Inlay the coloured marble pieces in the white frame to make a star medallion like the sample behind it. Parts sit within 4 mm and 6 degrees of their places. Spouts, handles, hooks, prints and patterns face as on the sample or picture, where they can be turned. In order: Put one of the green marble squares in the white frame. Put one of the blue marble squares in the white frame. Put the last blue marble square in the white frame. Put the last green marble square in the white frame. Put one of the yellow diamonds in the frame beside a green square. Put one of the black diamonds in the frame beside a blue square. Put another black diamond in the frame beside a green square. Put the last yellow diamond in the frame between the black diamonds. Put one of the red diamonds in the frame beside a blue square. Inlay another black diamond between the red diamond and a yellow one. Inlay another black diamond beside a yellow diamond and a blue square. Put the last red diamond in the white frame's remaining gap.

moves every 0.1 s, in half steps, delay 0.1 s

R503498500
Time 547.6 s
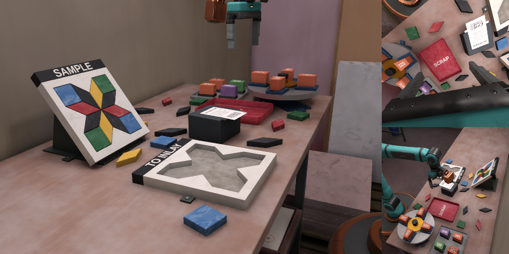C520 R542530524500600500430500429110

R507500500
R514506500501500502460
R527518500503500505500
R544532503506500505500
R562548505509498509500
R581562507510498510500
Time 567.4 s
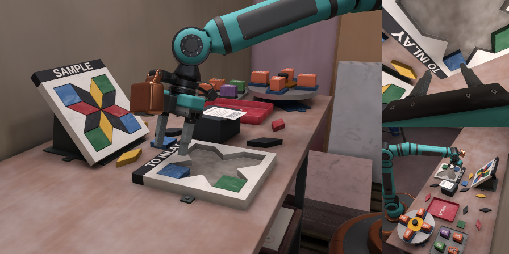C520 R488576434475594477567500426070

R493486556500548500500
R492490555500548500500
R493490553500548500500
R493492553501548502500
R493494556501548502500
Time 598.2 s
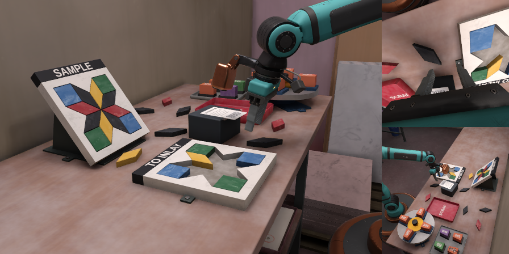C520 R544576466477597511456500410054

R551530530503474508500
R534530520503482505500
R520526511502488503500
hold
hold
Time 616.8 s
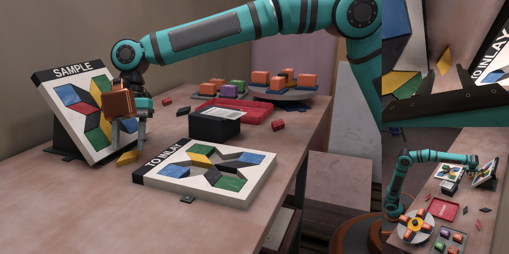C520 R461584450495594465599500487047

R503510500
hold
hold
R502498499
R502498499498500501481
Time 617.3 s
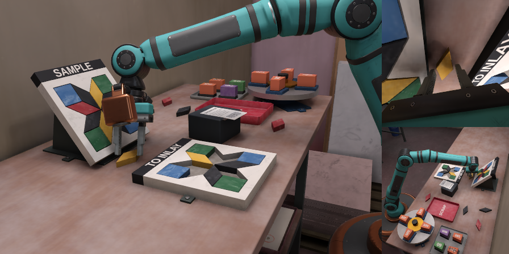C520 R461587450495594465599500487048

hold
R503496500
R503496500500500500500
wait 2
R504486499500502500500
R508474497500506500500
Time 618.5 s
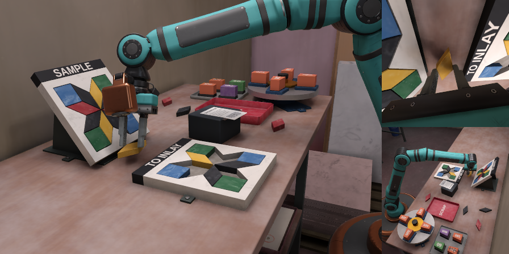C520 R465579448490593466596500472038

R556462475498548501500
R556468475498548501500
R556472473500548500500
R558474474500548500500
R556478475500548500500
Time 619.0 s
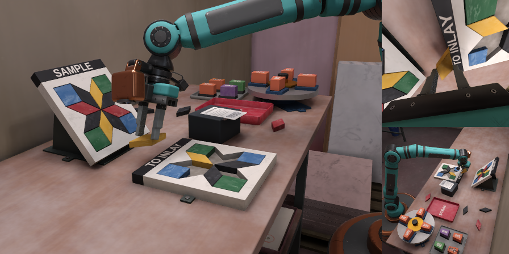C520 R476572443478593471580500440038

R558482474500548500500
R555484474501548502500
R556486473501548502500
R555486474501548502500
R556488475500548500500
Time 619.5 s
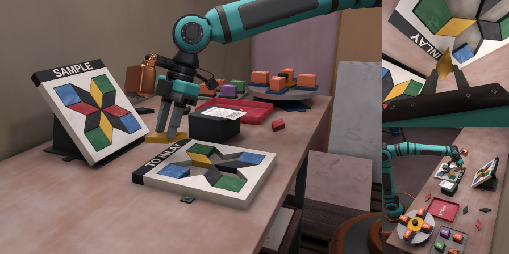C520 R487569438470593480557500418038

R556490475500548500500
R556494475500548500500
R555496474500548500500
R556498473500548500500
R555498474500548500500
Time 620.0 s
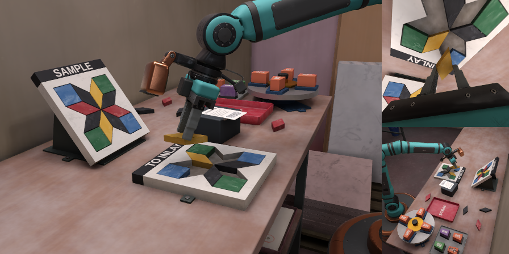C520 R498568433465593491525500403038

R558502474500548500500
R558504474500548500500
R558510474500548500500
R555514474500548500500
R553518475500548500500
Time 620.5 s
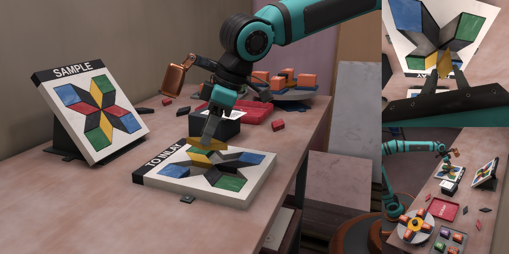C520 R509570427464593504490500401038

R552524476500546500500
R544532479500540500500
R537538484500532500500
R525538490500522500500
R515530494500514500500
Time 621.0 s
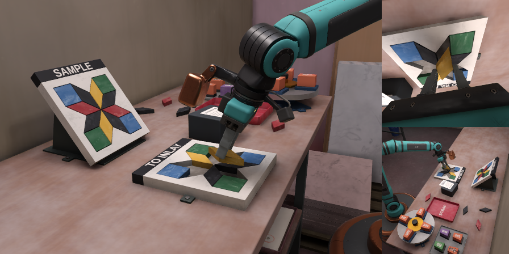C520 R519576423467593515459500409038

R508518497
hold
hold
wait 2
R503500500
R502502499
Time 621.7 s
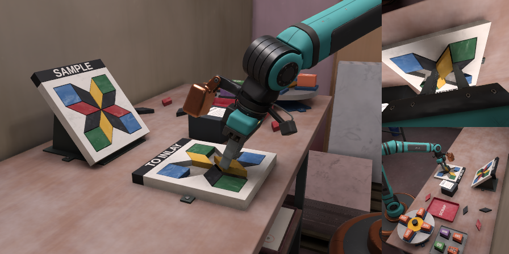C520 R521580422468593517454500411038

R502506499
R502506499
R503506500
R503506500
R503506500
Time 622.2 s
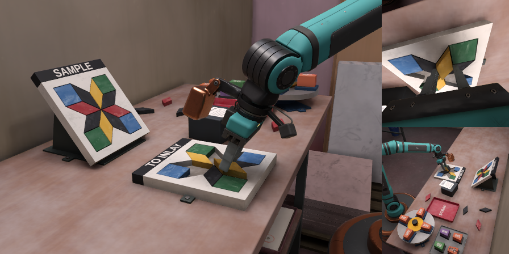C520 R521582422468593517454500411038

R503506500
R503506500
R503504500
R502502499
hold
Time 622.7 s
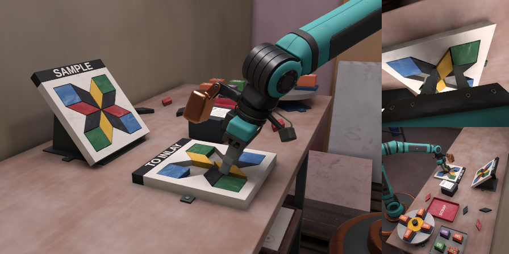C520 R521584422468593517454500411038

hold
hold
R503498500500500500510
R503498500500500500508
hold
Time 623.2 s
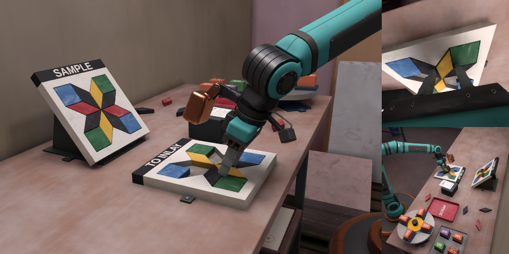C520 R521584422468593517454500411048

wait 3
R505488504500498500500
R511478512500494500508
R522466531500486500500
R533462555499478498500
R549462580499468498500
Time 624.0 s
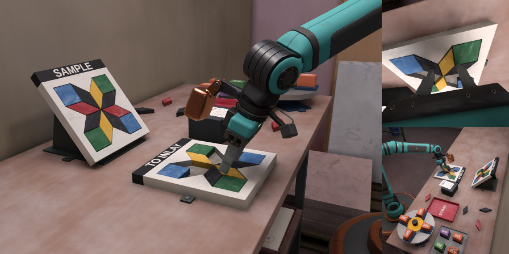C520 R522581424468593516458501409054

R560464600499460498500
R569472613499456498500
R570478617499454498500
R569484620500452497500
R571486622500452497500
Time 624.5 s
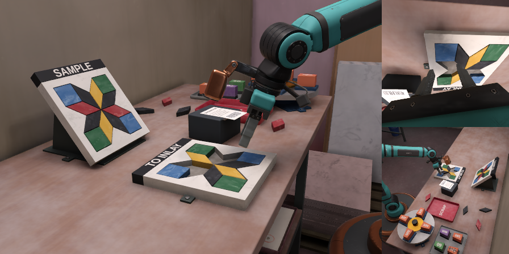C520 R533575444466594506483500401054

R572490620500450497500
R573492622500450497500
R573498622502450496500
R572500623503452498500
R572504623503452498500
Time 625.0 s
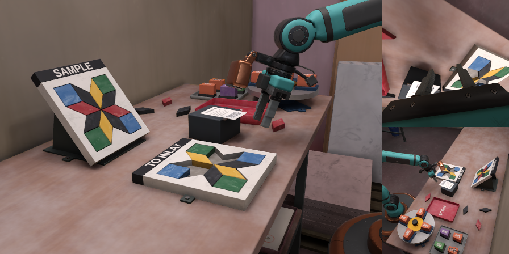C520 R548573469468595493519499402054

R571508622503452498500
R570514617502452496500
R565520611502456496500
R557526595502462496500
R545530578503468498500
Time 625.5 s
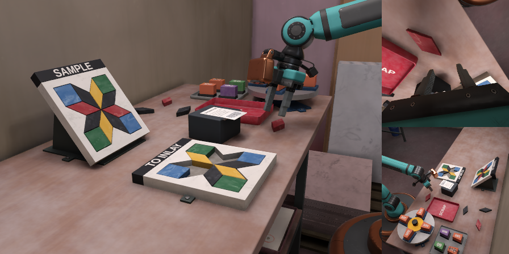C520 R562576495473595484552500414054

R531530551503478498500
R518526529503486498500
R508516511
hold
hold
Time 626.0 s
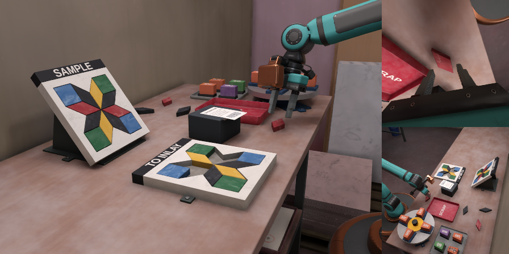C520 R568582506477595481565500424054

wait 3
R502500499
R499500498
hold
hold
R502498499
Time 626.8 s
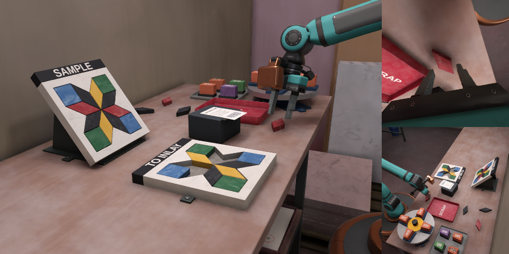C520 R568582506477596481565500424054

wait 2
R500504497
R498512497
R497520495
R495522493500500500494
R497520495
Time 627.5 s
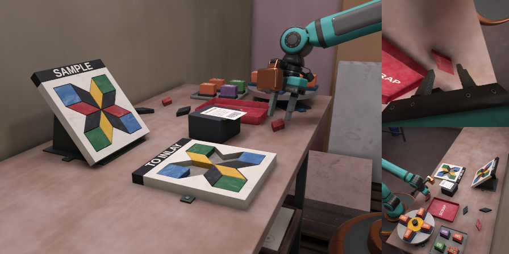C520 R568584506477596481565500424054

R499516496
R500510497
R502504499
hold
R502500499500500500481
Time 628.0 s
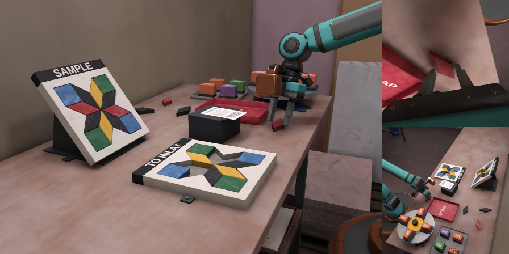C520 R567587505477596481565500424048

hold
R502498499
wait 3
R501488494
R500478486500502500500
R496466466500504500500
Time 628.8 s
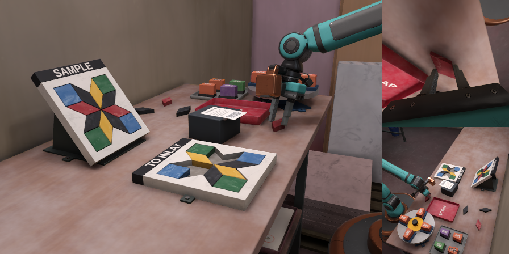C520 R567587505477596481565500424038

R491460442500508500500
R481456413500512500500
R472456390498514501500
R463460377498516501500
R455468373498516501500
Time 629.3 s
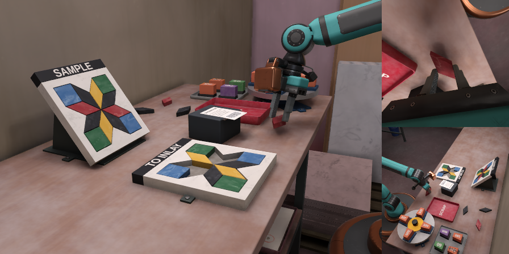C520 R564580492477596483560500420038

R443474374498518501500
R434478375498518501500
R425482379498520501500
R418486384498520501500
R410492392498520501500
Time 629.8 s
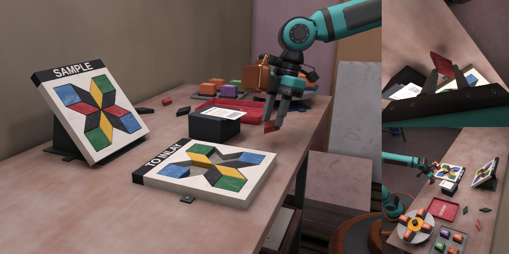C520 R552575466475596486549500413038

R403498400498518501500
R398504408498518501500
R399510419500516503500
R411518436500514503500
R427524451500510503500
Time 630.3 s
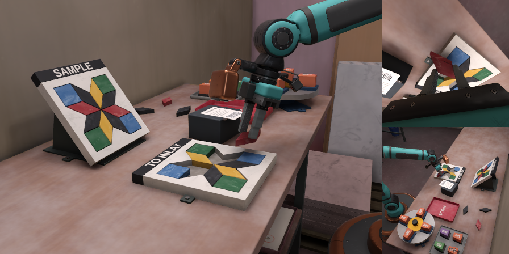C520 R532575445473596490536500407038

R452526470498508501500
R473522482
R491514494
hold
hold
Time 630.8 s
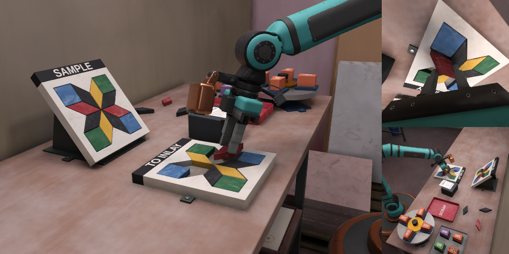C520 R522580438472595491531500405038

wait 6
R504498502
R506502501
R506504501
R503506500
R503506500
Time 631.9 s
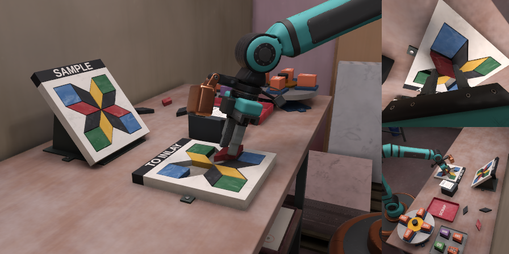C520 R522581439472595491531500405038

R503506500
R503506500
R503504500
R503506500
R503506500
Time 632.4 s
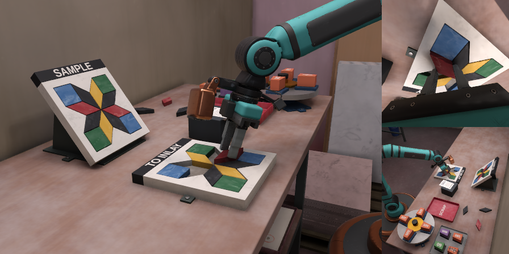C520 R522583439472595491531500405038

R504504499
hold
hold
hold
hold
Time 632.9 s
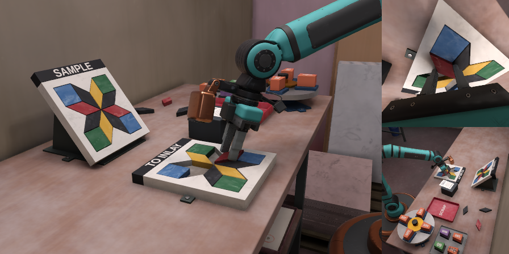C520 R522584439472595491531500405038

R503498500500500500510
R503498500500500500508
hold
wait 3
R501486502
R498474504500500500508
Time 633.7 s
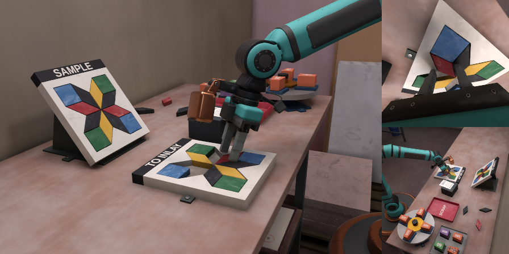C520 R522584439472595491531500405046

R491454516
R483440529501498502500
R469432553501494502500
R456432577501492502500
R447442598498490501500
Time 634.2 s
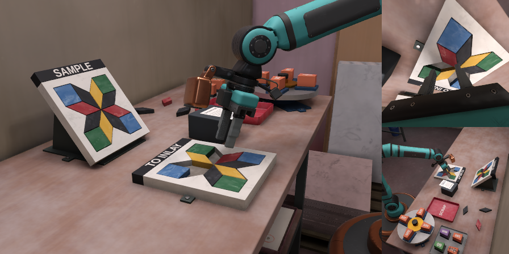C520 R520575443471595491532500405046

R442452609498490501500
R444464615500490503500
R446472618501490502500
R451478622501490502500
R454484625501488502500
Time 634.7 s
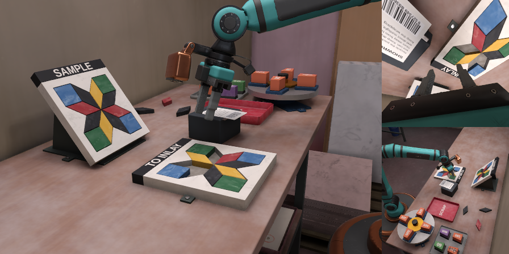C520 R507566465472595488539500408054

R458490628500488503500
R463494628500488503500
R469498629500490503500
R471502630500490503500
R475508632501490502500
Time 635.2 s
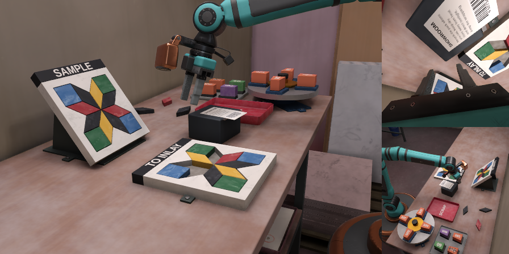C520 R498564492472595485547500412054

R478510633501490502500
R484514631501490502500
R490518632500488503500
R494524631500488503500
R498530629498490501500
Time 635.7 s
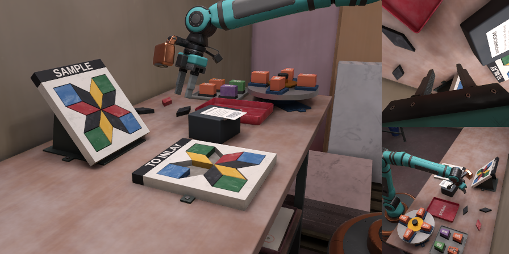C520 R493567519472594482554500416054

R502536621500490500500
R504542610500492500500
R505546591501492502500
R507546569
R504540541
